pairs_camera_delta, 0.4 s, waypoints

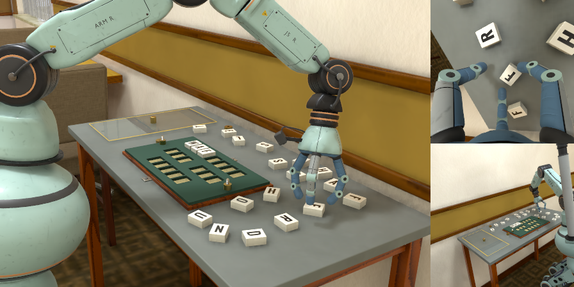R 209 112 1025, -12 99 6, 36 -1 93, 61, tips 0 -39 146, 33 19 147, -33 19 147. Base. Camera 498, 0 -94 -34

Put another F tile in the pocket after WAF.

position x=+1 y=+15 z=+5 rotation rx=+0.0 ry=+0.5 rz=+0.2 thumb thumb_x=+0 thumb_y=+0 thumb_z=+0 index index_x=+0 index_y=+0 index_z=+0 middle middle_x=+0 middle_y=+0 middle_z=+0 | base forward=+0 left=+0 turn_left=+0.0
